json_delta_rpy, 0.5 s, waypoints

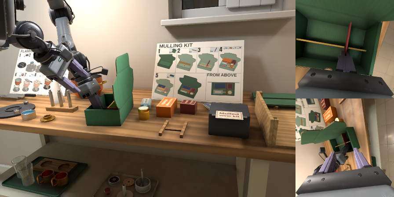R 131 4 188, 54 40 -74, -48 -57 -66, 56. L 194 114 39, 32 -17 -93, -45 -89 1, 3. Base. Camera 137 -738 336, 28 91 -30, 95 -31 -6

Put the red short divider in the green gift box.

{"right": {"position": {"x": 4.5, "y": -5.7, "z": 2.0}, "rotation": {"roll": -1.0, "pitch": -1.2, "yaw": 2.0}, "grip": 0.69}, "left": {"position": {"x": 0.0, "y": 0.0, "z": -4.0}, "grip": 0.19}, "base": {"forward": -0.2, "left": 0.2, "turn_left": 0.0}}
